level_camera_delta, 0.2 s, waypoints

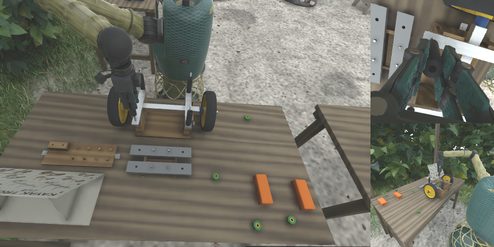R -168 507 445, -1 100 1, 3 -1 100, 19. Base. Camera 768, 6 82 57, 100 -8 0

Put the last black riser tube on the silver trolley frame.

R500525500500500500491 B500500500
